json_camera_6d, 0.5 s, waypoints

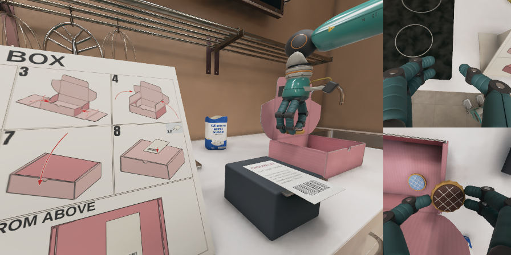R 298 10 412, 1 99 14, -84 9 -54, 48, tips 0 -32 133, 12 34 137, -12 33 137. L -468 28 -93, -28 67 69, 90 -7 43, 38, tips 0 28 145, 12 -27 146, -12 -27 147. Base. Head -46 8. Camera 1096, 0 -99 -14
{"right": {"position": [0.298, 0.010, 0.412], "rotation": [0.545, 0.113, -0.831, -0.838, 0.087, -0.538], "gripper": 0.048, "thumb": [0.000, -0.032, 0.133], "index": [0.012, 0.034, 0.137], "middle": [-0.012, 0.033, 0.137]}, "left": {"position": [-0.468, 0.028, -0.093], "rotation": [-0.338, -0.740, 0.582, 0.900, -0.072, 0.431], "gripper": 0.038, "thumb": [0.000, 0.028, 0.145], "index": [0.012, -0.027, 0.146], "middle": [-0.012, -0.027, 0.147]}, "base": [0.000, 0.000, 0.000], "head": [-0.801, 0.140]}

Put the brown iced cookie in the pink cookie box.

{"right": {"position": [0.414, 0.011, 0.493], "rotation": [0.429, 0.125, -0.895, -0.903, 0.069, -0.423], "gripper": 0.034, "thumb": [0.000, -0.029, 0.133], "index": [0.012, 0.031, 0.136], "middle": [-0.012, 0.031, 0.136]}, "left": {"position": [-0.468, 0.028, -0.093], "rotation": [-0.338, -0.739, 0.583, 0.899, -0.071, 0.432], "gripper": 0.038, "thumb": [0.000, 0.028, 0.145], "index": [0.012, -0.028, 0.146], "middle": [-0.012, -0.028, 0.147]}, "base": [0.000, 0.000, 0.000], "head": [-0.800, 0.140]}
